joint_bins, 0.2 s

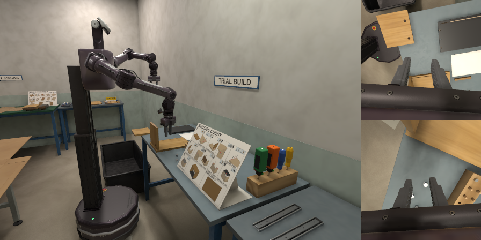R joints 63 45 -83 72 -71 -9 -19, 515 -280 155, -2 8 -100, 75 66 4, 30. L joints 133 55 -130 112 -79 20 51, 446 286 419, 0 0 -100, 100 0 0, 36. Torso joints 928. Base. Camera 402 -1482 556, 16 96 -24, 99 -16 0

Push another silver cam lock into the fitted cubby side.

125 102 117 76 142 133 97 70 128 128 128 128 128 128 128 83 128 128 128 128
